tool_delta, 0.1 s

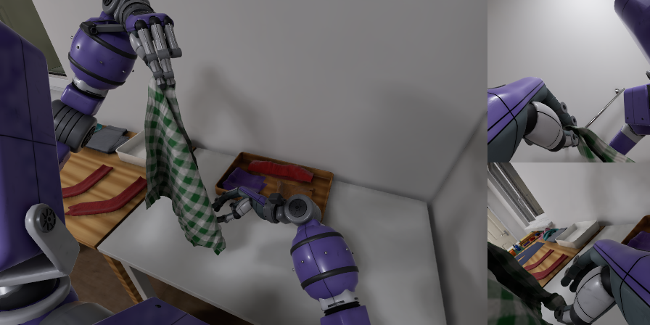R -81 510 448, -89 41 -19, -21 0 98, 28, tips 15 25 125, 23 68 126, 7 68 125, -10 40 66. L -135 146 416, 34 79 -51, -44 61 65, 0, tips 15 -39 125, 23 -49 125, 8 -49 126, -10 -43 56. Base. Camera 1468, -2 61 79, 100 3 0

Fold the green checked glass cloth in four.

R501499506500500500499t500500500i500500500m500500500r500500500 L500500500t503478492i498507496m497511494r500501501 B500500500
